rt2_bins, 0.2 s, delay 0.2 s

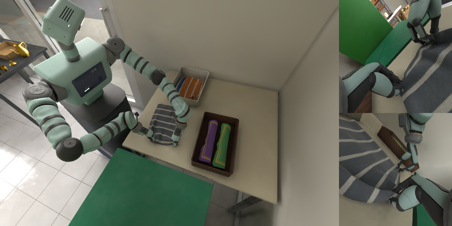R 493 -11 13, 7 1 -100, 97 21 7, 0, tips 13 33 103, 18 45 105, 1 45 104. L 629 46 14, 0 -3 -100, -21 98 -3, 3, tips 13 -29 105, 18 -46 106, 4 -44 106. Base. Camera 879 -287 838, -39 47 -79, 82 56 -7

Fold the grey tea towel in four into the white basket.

0 128 128 128 128 128 128 255 128 129 127 128 128 128 128 128 128 127 128 128 128 128 128 255 128 121 125 127 132 126 128 129 127 128 128 128
